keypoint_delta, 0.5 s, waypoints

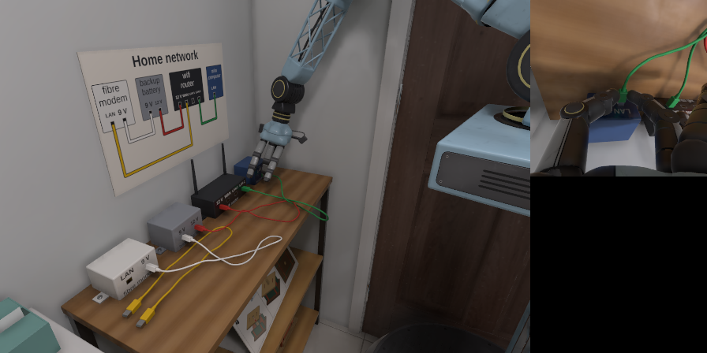R 1 436 979, -24 97 -9, -29 -16 -94, 10, tips 0 -10 175, 30 126 155, 0 23 179, -30 112 165. Camera 483, -1 43 90, 100 2 0

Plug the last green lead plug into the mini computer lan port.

R495500504496499489502502508t500507497i500500500m500486495r500500500
